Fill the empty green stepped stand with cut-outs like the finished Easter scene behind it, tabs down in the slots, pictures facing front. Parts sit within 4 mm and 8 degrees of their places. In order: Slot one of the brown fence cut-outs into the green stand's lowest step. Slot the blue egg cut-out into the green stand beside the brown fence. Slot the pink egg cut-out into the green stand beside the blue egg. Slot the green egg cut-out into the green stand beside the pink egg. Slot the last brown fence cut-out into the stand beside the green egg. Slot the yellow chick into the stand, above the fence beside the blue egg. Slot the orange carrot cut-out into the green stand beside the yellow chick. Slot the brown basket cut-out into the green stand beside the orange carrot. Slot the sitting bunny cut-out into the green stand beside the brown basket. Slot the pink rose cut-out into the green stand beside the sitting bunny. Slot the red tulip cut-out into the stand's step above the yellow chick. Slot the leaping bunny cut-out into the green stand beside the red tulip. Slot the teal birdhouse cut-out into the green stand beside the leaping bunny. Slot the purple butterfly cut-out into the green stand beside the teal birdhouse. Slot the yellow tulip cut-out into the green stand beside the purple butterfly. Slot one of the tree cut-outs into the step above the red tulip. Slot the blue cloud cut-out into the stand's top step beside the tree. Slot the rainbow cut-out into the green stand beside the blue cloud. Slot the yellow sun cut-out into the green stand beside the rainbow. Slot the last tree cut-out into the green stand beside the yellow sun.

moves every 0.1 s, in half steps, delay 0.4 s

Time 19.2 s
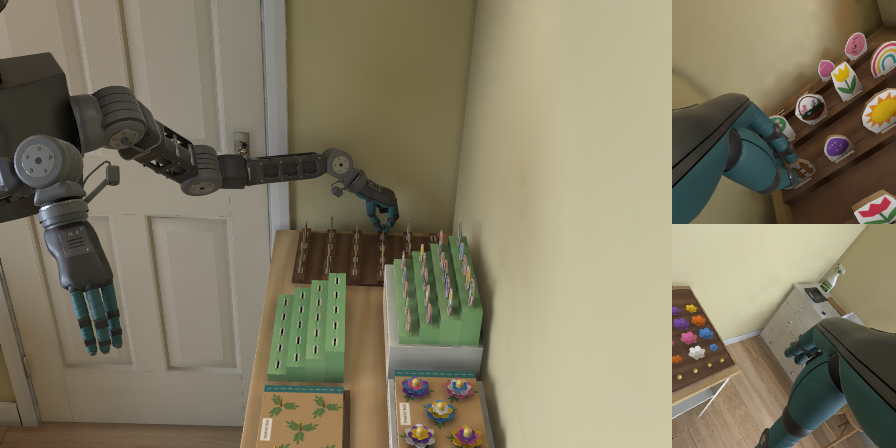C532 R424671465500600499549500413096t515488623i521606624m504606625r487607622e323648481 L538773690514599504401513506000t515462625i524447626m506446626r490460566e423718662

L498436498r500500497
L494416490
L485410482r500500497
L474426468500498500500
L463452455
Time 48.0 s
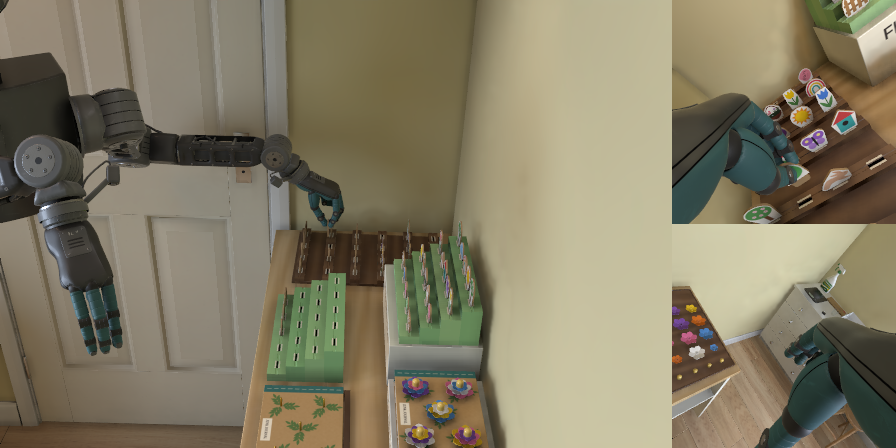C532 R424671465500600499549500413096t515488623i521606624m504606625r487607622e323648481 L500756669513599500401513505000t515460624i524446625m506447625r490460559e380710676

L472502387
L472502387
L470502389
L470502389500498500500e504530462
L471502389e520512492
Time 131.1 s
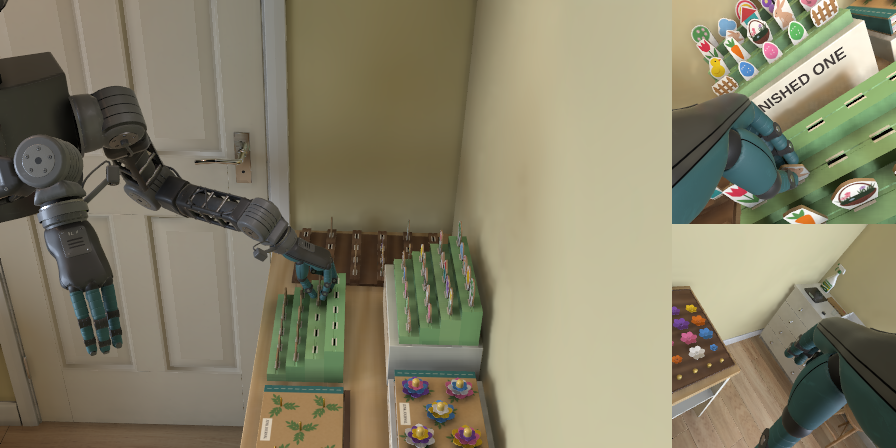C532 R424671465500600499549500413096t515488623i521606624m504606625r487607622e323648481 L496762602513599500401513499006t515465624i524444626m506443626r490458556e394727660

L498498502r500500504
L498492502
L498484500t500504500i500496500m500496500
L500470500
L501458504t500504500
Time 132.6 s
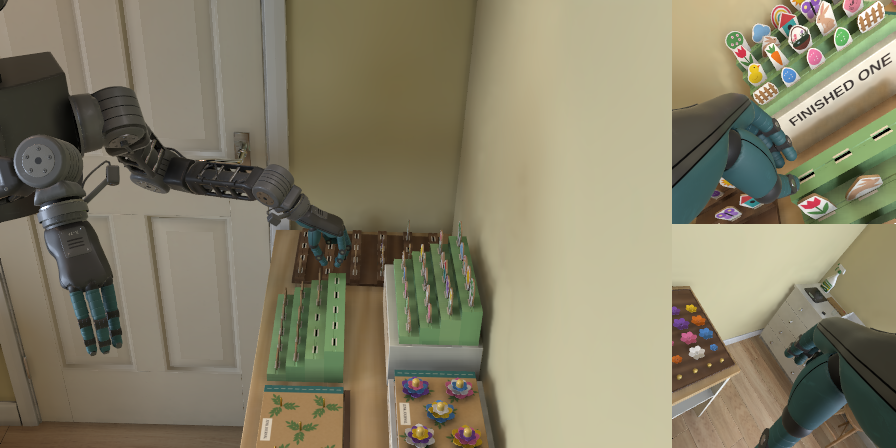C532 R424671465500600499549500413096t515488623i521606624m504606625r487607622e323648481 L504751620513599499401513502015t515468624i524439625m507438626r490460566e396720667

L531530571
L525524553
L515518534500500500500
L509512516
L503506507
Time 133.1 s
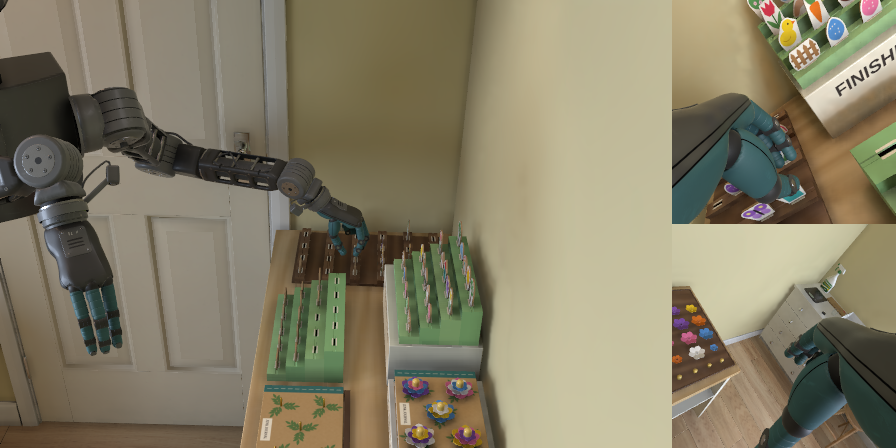C532 R424671465500600499549500413096t515488623i521606624m504606625r487607622e323648481 L515759642513599499401513505015t515468624i524438625m507438626r490460566e398714674

hold
L500500500
hold
L500504498
L500516500
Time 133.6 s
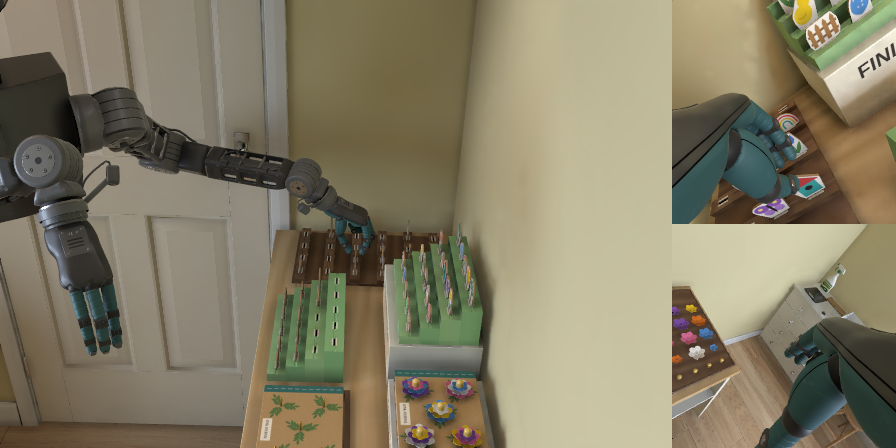C532 R424671465500600499549500413096t515488623i521606624m504606625r487607622e323648481 L518763649513599499401513505015t515468624i524438625m507438626r490460566e400712675

L500530500
L500538500
L500538498t500495500i500504501m500506500
L500528500
L500518500t500495500i500505500m500506500
Lt500495500i500507499m500506499
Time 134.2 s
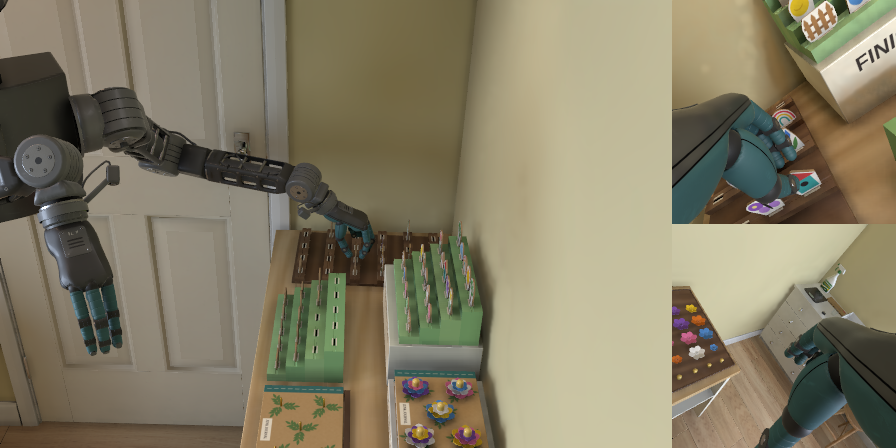C532 R424671465500600499549500413096t515488623i521606624m504606625r487607622e323648481 L518767649513599499401513505015t515468624i524438625m507438626r490460566e400713674

Lt500495500i500507500m500506500
Lt500495500
Lt500497499i499501499m499501499
Lt501492497i498502498m499502498r500500498
Lt501488495i498504497m499504496r500500497
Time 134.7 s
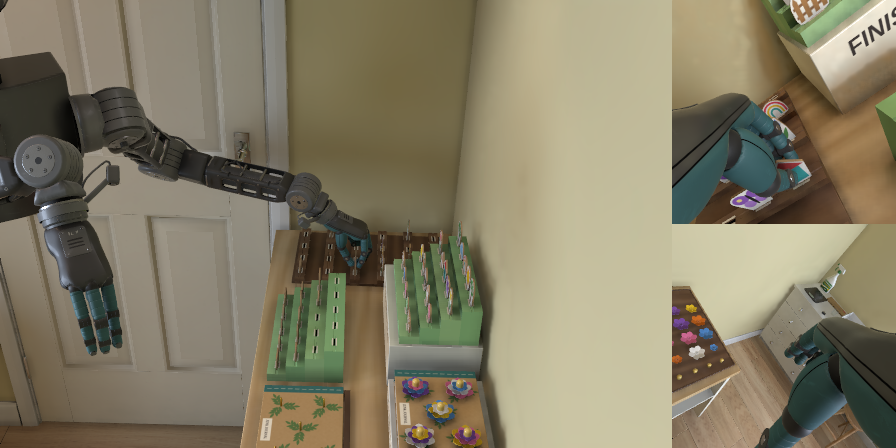C532 R424671465500600499549500413096t515488623i521606624m504606625r487607622e323648481 L518772649513599499401513505002t515462625i524445626m507446626r490460566e400715672

L500498500t502487495m500505497
L500488500t502486495i499505497m500507497r500500497
L500472498t502487496i499507497r500500497
L499452494t501488497
L494436482r500500497
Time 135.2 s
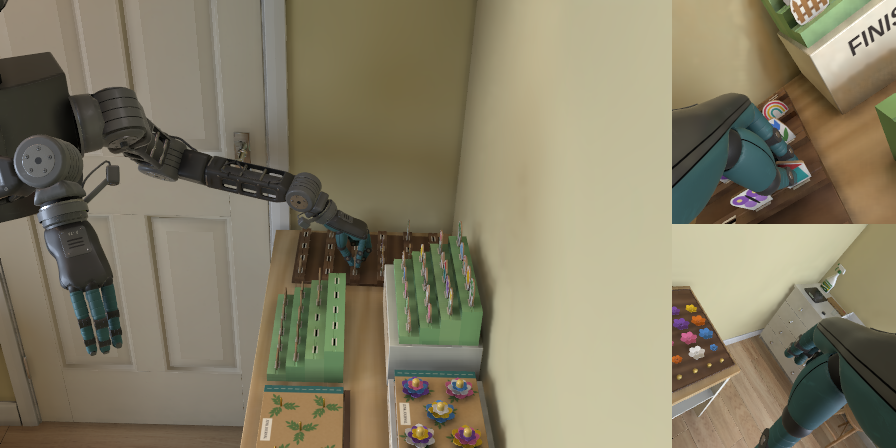C532 R424671465500600499549500413096t515488623i521606624m504606625r487607622e323648481 L518772649513599499401513505000t514461624i523448626m506447625r490460564e400715672

L484426460e495486511
L476430435r500499497
L469440417
L466454406500498502500
L463464401t501487495i498506498m499508497r500499498
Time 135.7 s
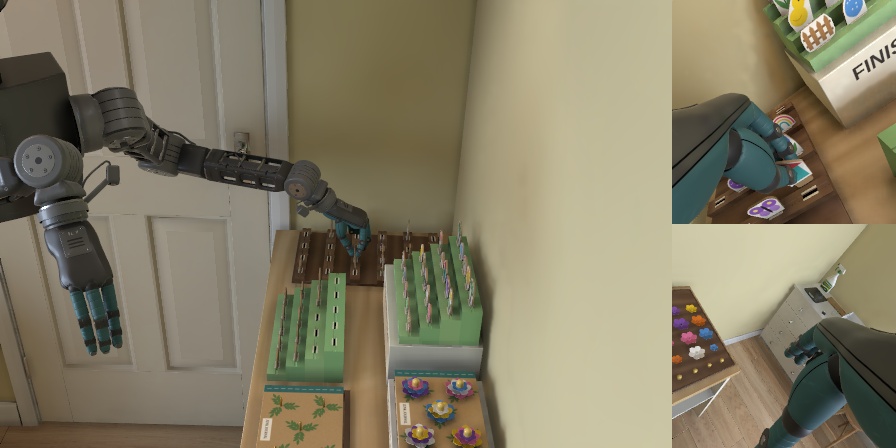C532 R424671465500600499549500413096t515488623i521606624m504606625r487607622e323648481 L517761646514599499401514505000t515461625i524447625m507447626r490460560e400713674

L463468400502498500500
L463470398500498500500
L463474398500498500500e530522474
L463482398500498502500e537522473
L464496402500498502500e536522469
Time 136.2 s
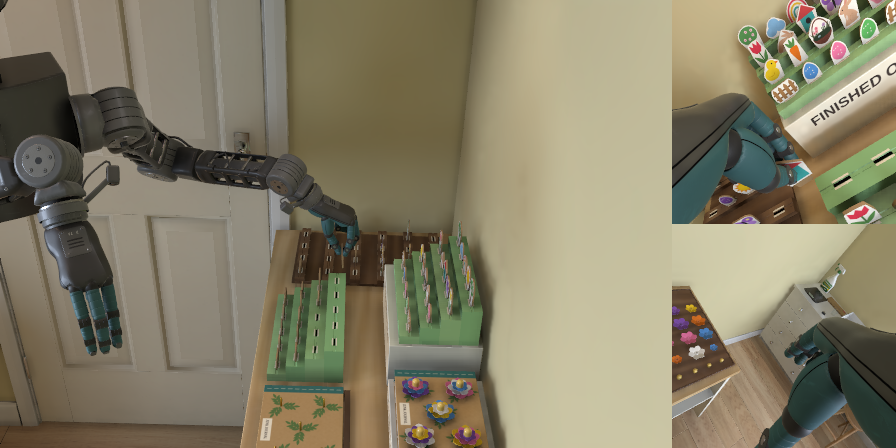C532 R424671465500600499549500413096t515488623i521606624m504606625r487607622e323648481 L508748624513599499401513504000t515460625i524447626m507447626r490458557e399716672

L468516413500498500500e526524467
L474536431e514520472
L483556457
L493558478
L495546493
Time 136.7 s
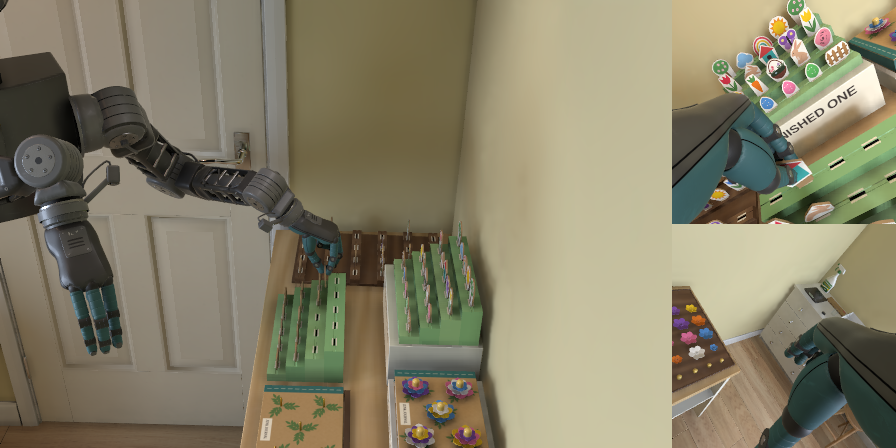C532 R424671465500600499549500413096t515488623i521606624m504606625r487607622e323648481 L499744598513599500401513502000t515461625i523447626m507448626r490458556e407722665

L498526498
L500512500
hold
hold
hold
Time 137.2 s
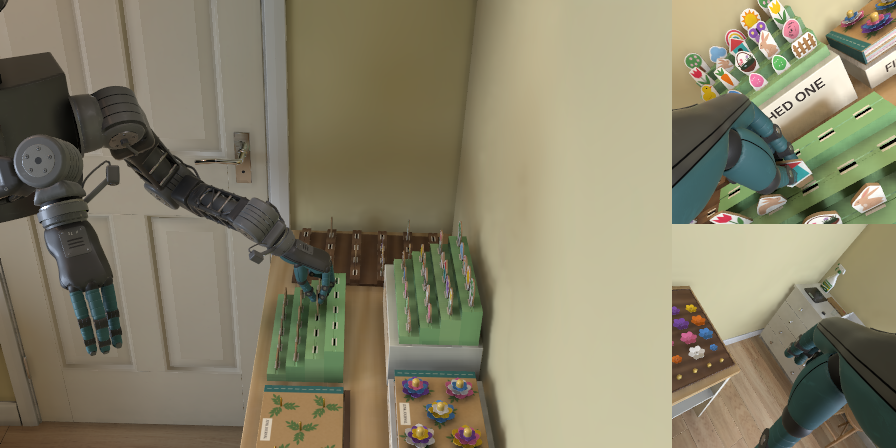C532 R424671465500600499549500413096t515488623i521606624m504606625r487607622e323648481 L496756590513599500401513501000t515461625i523447626m507448626r490458556e407726660

L500500502502504500500
L499502504506508499500
L499502504506508499500
L500504502
L500504500
L500506500
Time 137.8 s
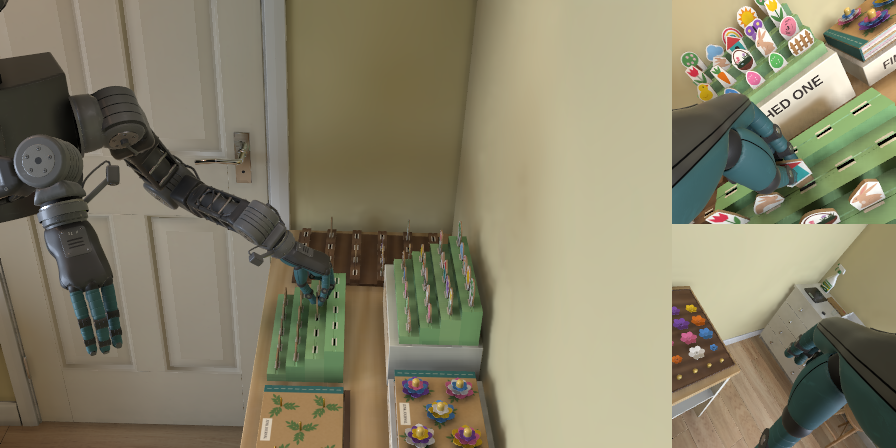C532 R424671465500600499549500413096t515488623i521606624m504606625r487607622e323648481 L496757590513599501401513503000t515461625i523447626m507448626r490458556e406726660

L500508500
L500512500
L500512500
L500512500
L500512500t500488496i499506498m499508496r499499500
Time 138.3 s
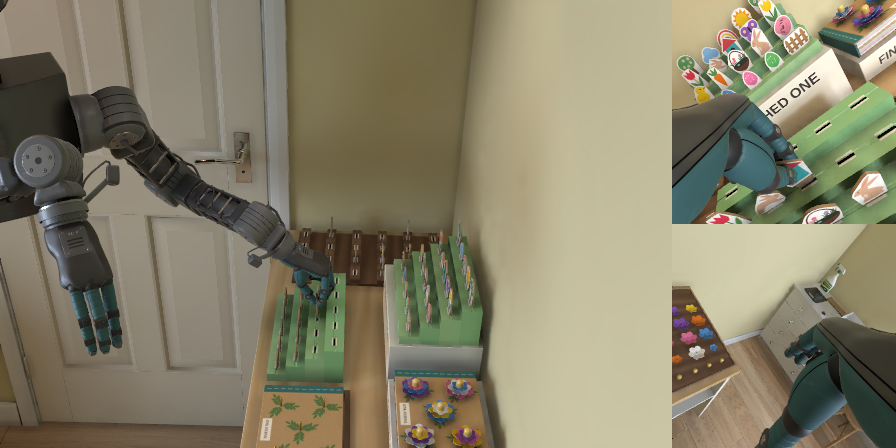C532 R424671465500600499549500413096t515488623i521606624m504606625r487607622e323648481 L496758591513599503401513506000t515461625i523447626m507448626r490458556e406725661

hold
hold
hold
Lt500491497i499504499m499506497
Lt500497499i500501499m500502499
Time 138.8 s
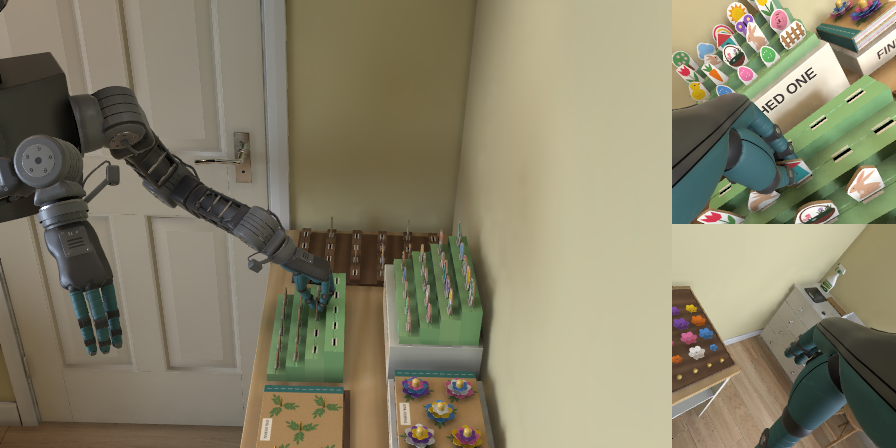C532 R424671465500600499549500413096t515488623i521606624m504606625r487607622e323648481 L496761590513599502401513506000t515461625i524447626m507448626r490457556e405725661

Lt500501500i500499500m500499500
Lt500503500i500496500m500496500
Lt500504500i500495500m500495500
hold
Lt500501500m500497500r500501503
Lr501502506
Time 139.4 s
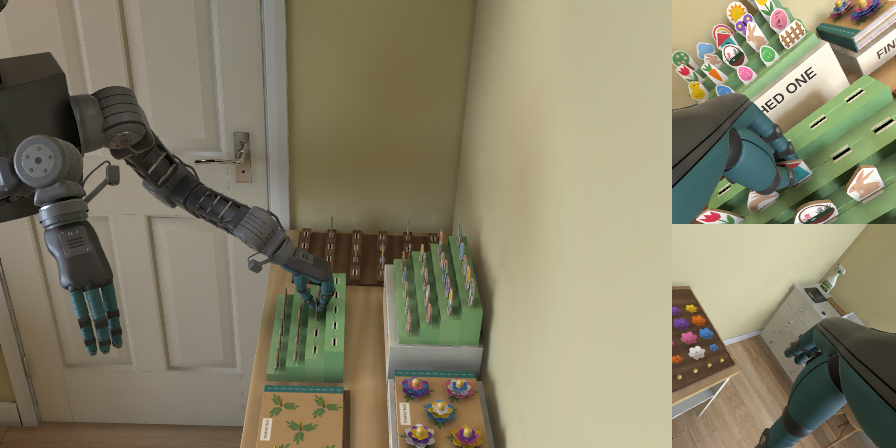C532 R424671465500600499549500413096t515488623i521606624m504606625r487607622e323648481 L496761590513599502401513506000t515462625i524446626m507447626r489457556e405726661

Lt500499500m499500500r501503507
Li500501500m499500500r501502506
L498498500r500500504
L498494500m500500499r500500503
L498486500t500504499i500496499m500496499e507494506
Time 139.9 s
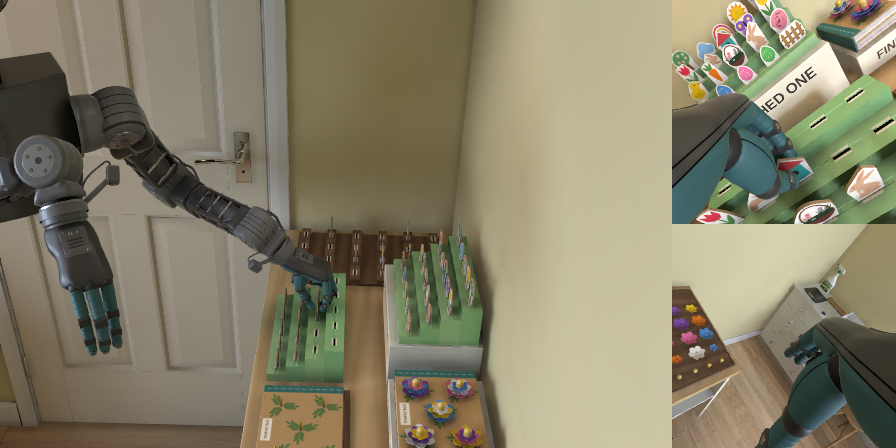C532 R424671465500600499549500413096t515488623i521606624m504606625r487607622e323648481 L496761591513599502401513506009t515465625i524442626m507442626r489458558e405725661

L500472500
L501458504i500496500
L508446512
L518444529
L536458551
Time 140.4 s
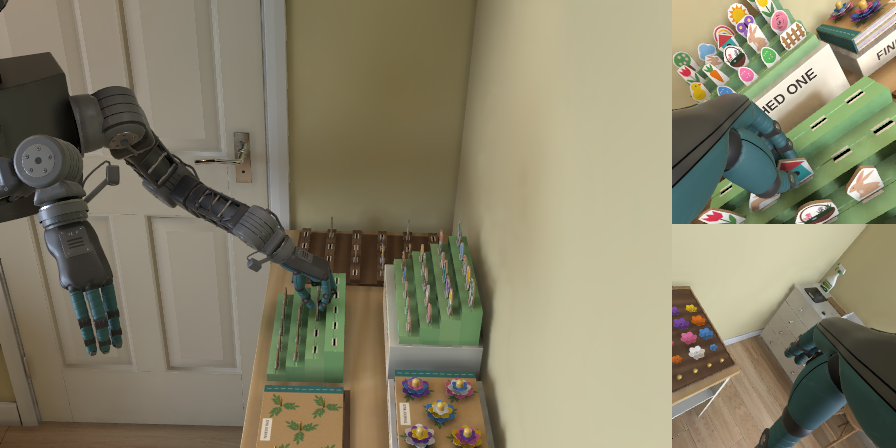C532 R424671465500600499549500413096t515488623i521606624m504606625r487607622e323648481 L495759590513599502401513506008t515465625i524442625m507441625r490460566e406725661

L549480572e500476527
L557502586498500502500e496474528
L560514591e492478525
L557522595e491482521
L550524595e491480521
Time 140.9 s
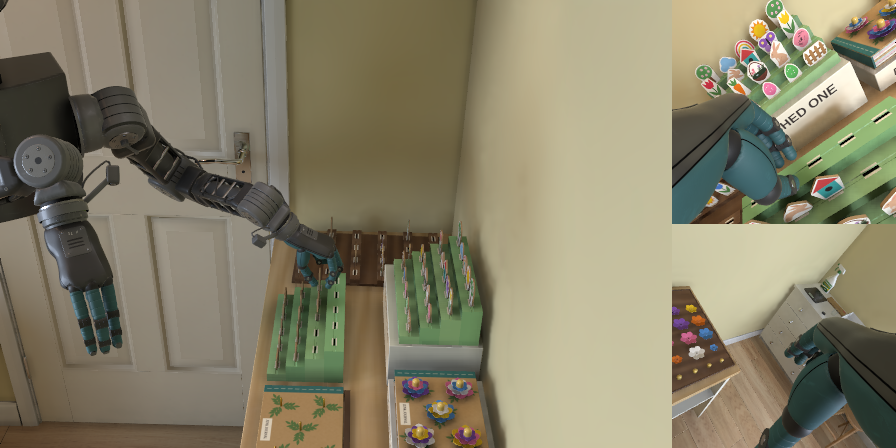C532 R424671465500600499549500413096t515488623i521606624m504606625r487607622e323648481 L499747596514599502401513506015t515468624i524438625m506438625r490460566e408722664

L543526600498498498500e489478522
L534526604
L521528607
L513526607
L505526606498500500500e472500504
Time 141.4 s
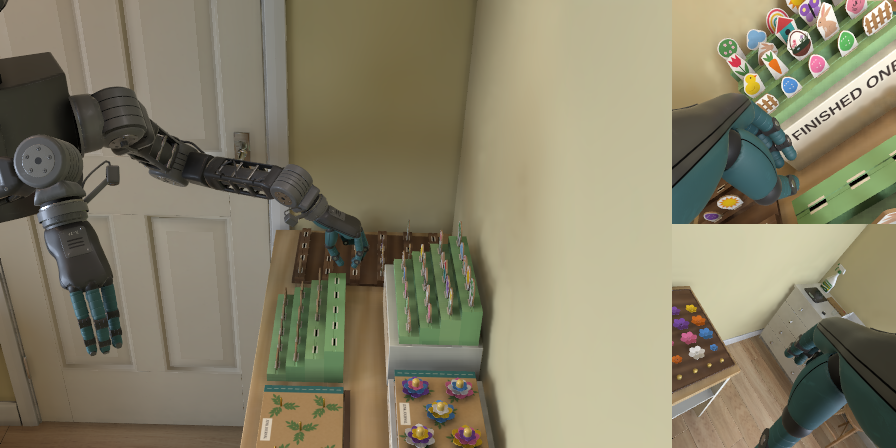C532 R424671465500600499549500413096t515488623i521606624m504606625r487607622e323648481 L514751619512599501401512506016t515469624i524438625m506438625r490460566e407717670

L500526602e473504500
L497526587
L498520571e489498502
L500516547e492512490
L499514524e495516487
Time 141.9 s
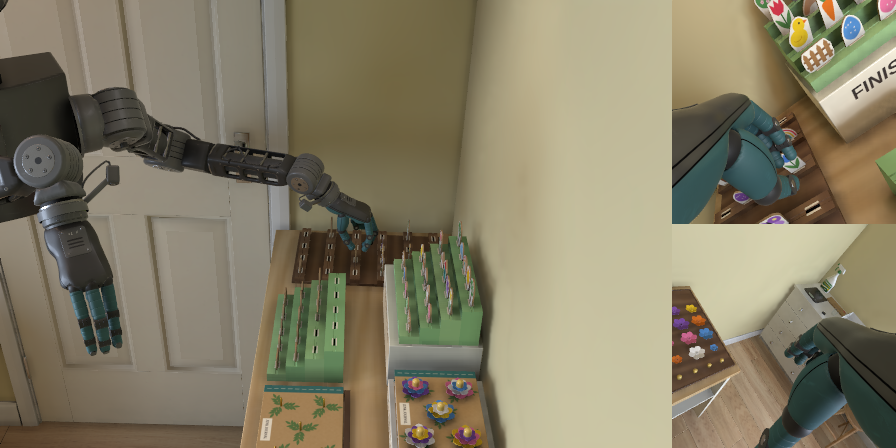C532 R424671465500600499549500413096t515488623i521606624m504606625r487607622e323648481 L519757646513599500401513506016t515469624i524438625m506438625r490460566e402712675

L500508510e498510491
hold
hold
hold
hold
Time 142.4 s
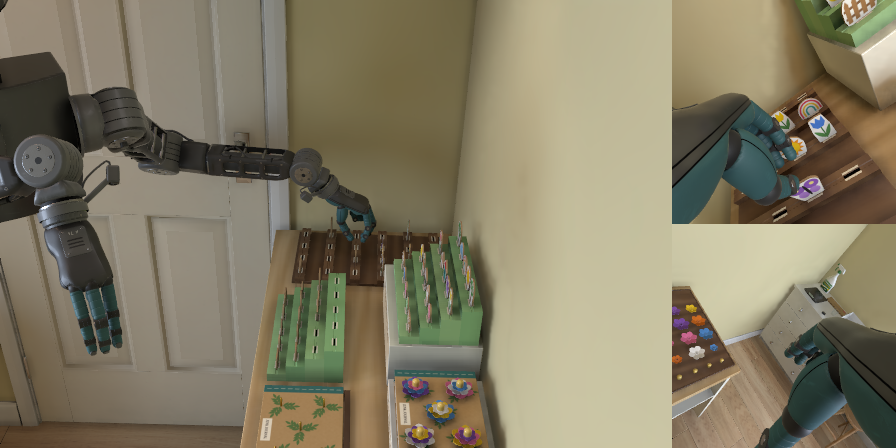C532 R424671465500600499549500413096t515488623i521606624m504606625r487607622e323648481 L519763662513599500401513506016t515469624i524438625m506438625r490460566e399713674

L498502500
L498514498
L498526498
L500536498
L500538500t500496501i500505500m500505500
L500532500
L500522500t500496500i500506500m500505500
